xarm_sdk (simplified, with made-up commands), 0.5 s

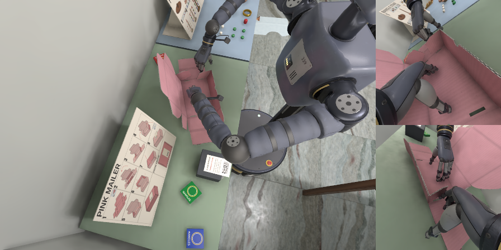R 399 -261 36, -13 11 -99, 64 77 0, 67, tips 15 -13 123, 16 96 126, 6 44 74, -10 40 66, -21 39 60. L 461 -72 15, 2 -3 -100, -5 100 -3, 96, tips 15 12 122, 21 -106 124, 4 -107 125, -12 -107 122, -28 -104 102. Base. Camera 546 470 973, -3 -38 -92, -100 6 1
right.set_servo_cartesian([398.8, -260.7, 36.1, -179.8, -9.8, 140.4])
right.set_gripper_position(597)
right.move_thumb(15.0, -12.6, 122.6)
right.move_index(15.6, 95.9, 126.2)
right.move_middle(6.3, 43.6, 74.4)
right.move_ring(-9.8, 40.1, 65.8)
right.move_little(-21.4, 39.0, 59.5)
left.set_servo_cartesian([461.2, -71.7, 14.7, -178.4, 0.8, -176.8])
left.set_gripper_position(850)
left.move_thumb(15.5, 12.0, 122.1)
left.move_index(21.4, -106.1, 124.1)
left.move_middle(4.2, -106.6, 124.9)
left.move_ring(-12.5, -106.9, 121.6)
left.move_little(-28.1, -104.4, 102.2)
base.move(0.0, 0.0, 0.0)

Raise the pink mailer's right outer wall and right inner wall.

right.set_servo_cartesian([411.7, -313.6, 35.3, -182.8, -6.0, 151.1])
right.set_gripper_position(299)
right.move_thumb(16.1, 14.6, 107.9)
right.move_index(15.9, 78.6, 107.1)
right.move_middle(6.3, 43.6, 74.5)
right.move_ring(-9.7, 40.2, 65.1)
right.move_little(-21.2, 39.0, 59.6)
left.set_servo_cartesian([457.6, -67.1, -3.1, -179.8, 0.0, -176.8])
left.set_gripper_position(778)
left.move_thumb(18.3, 7.8, 123.3)
left.move_index(21.3, -106.3, 124.2)
left.move_middle(4.0, -100.6, 127.9)
